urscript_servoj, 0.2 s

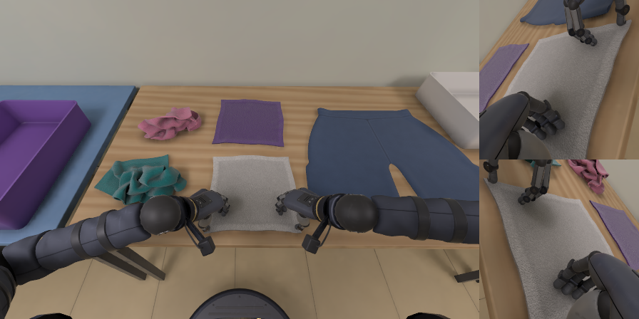R joints 61 62 -99 134 25 -49 52, 366 -143 819, 0 0 -100, 77 64 0, 43, tips 15 18 124, 21 76 125, 4 76 125, -12 77 122, -28 79 110. L joints 29 44 -65 133 23 -69 37, 363 69 820, 0 0 -100, -76 65 0, 45, tips 15 -17 124, 21 -77 126, 4 -77 125, -12 -77 122, -28 -79 109. Torso joints 689. Base. Head 0 52. Camera 126 0 1393, 62 0 -78, 0 -100 0
servoj([1.0580, 1.0904, -1.7340, 2.3465, 0.4392, -0.8519, 0.9092]) # right
rq_move(140) # right
set_thumb([0.015, 0.018, 0.124]) # right
set_index([0.021, 0.076, 0.125]) # right
set_middle([0.004, 0.076, 0.125]) # right
set_ring([-0.012, 0.077, 0.122]) # right
set_little([-0.028, 0.079, 0.110]) # right
servoj([0.5048, 0.7710, -1.1344, 2.3199, 0.4099, -1.2090, 0.6407]) # left
rq_move(136) # left
set_thumb([0.015, -0.017, 0.124]) # left
set_index([0.021, -0.077, 0.126]) # left
set_middle([0.004, -0.077, 0.125]) # left
set_ring([-0.012, -0.077, 0.122]) # left
set_little([-0.028, -0.079, 0.109]) # left
set_torso([0.689])
set_base([0.000, 0.000, 0.0000])
set_head([-0.0011, 0.9018])

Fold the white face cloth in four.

servoj([1.0465, 1.0853, -1.7355, 2.3359, 0.4260, -0.8453, 0.9128]) # right
rq_move(141) # right
set_middle([0.004, 0.077, 0.125]) # right
servoj([0.4953, 0.7704, -1.1386, 2.3096, 0.3992, -1.1965, 0.6389]) # left
set_base([0.000, 0.000, -0.0001])
set_head([-0.0028, 0.9008])
